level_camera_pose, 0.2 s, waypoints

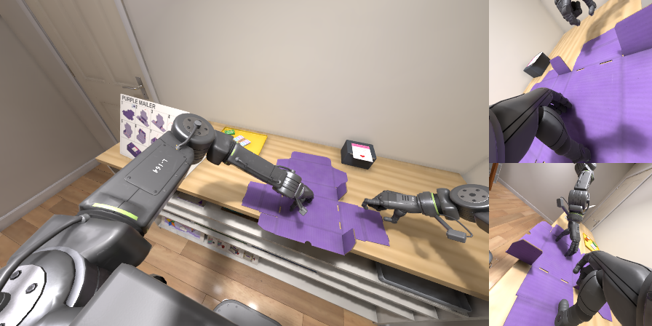R 416 484 262, -16 98 10, -83 -19 53, 32, tips 13 9 91, 13 70 92, 5 37 62, -8 34 56, -18 33 50. L 216 553 340, 1 100 1, -87 1 -49, 70, tips 11 3 104, 17 -80 105, 3 -79 104, -10 -81 102, -23 -80 90. Base. Camera 566, 0 70 72, 100 0 0
R604621316484598510417481553032t500500500i500500500m500500500r500500500l500500500 L554638335501600501413501451070t500500500i500500500m500500500r500500500l500500500 B500500500

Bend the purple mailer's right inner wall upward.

R619632317488599507416486553032i500499500m499500500r500501500l500501500 L554641335500600500413500451068t502497501m501499501l499499499
